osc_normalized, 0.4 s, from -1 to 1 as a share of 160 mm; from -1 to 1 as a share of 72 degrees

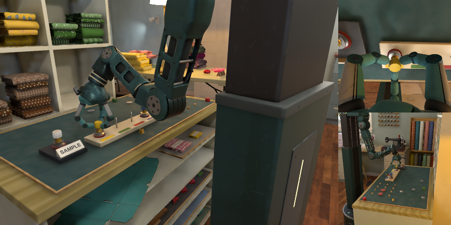R 439 84 840, 0 0 -100, -27 -96 0, 27, tips 0 -22 136, 18 11 136, -20 11 136. Base. Camera -282 418 1145, 69 -65 -32, -68 -73 -1

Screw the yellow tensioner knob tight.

[-0.001, 0.001, 0.005, -0.001, 0.000, 0.134, 0.89, 0.000, 0.027, 0.001, -0.031, -0.015, -0.007, 0.030, -0.014, -0.006, 0.000, 0.000, 0.000]
